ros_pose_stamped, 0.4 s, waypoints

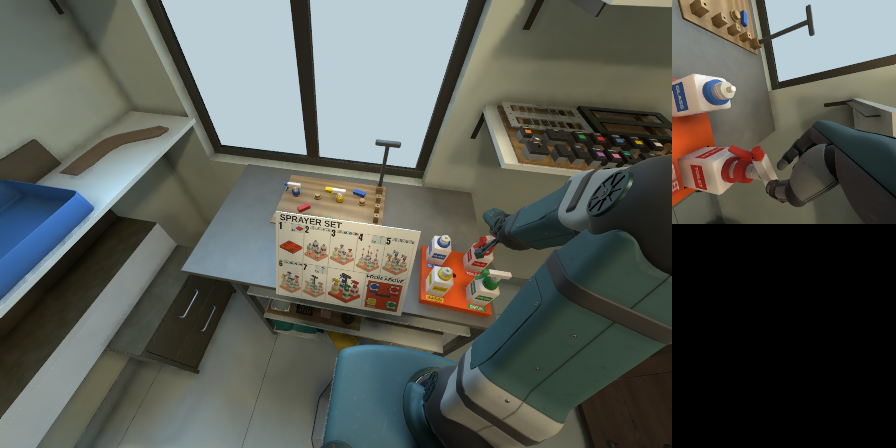R 526 -205 222, 15 -54 -83, 97 24 2, 9, tips 15 30 125, 15 63 126, 7 44 74. Base. Camera 13 187 825, 60 11 -79, 19 -98 0
pose: {position: {x: 0.5261, y: -0.2051, z: 0.2220}, orientation: {x: 0.592, y: 0.751, z: -0.173, w: 0.236}}
gripper: {position: 0.0089}
thumb: {thumb_x: 0.0151, thumb_y: 0.0296, thumb_z: 0.1245}
index: {index_x: 0.0153, index_y: 0.0632, index_z: 0.1259}
middle: {middle_x: 0.0066, middle_y: 0.0437, middle_z: 0.0736}
base: {forward: 0.0000, left: 0.0000, turn_left: 0.000}

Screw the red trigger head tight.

pose: {position: {x: 0.5148, y: -0.2031, z: 0.2303}, orientation: {x: 0.658, y: 0.720, z: -0.136, w: 0.175}}
gripper: {position: 0.0000}
thumb: {thumb_x: 0.0150, thumb_y: 0.0375, thumb_z: 0.1245}
index: {index_x: 0.0168, index_y: 0.0522, index_z: 0.1260}
middle: {middle_x: 0.0065, middle_y: 0.0437, middle_z: 0.0738}
base: {forward: 0.0000, left: 0.0000, turn_left: -0.001}
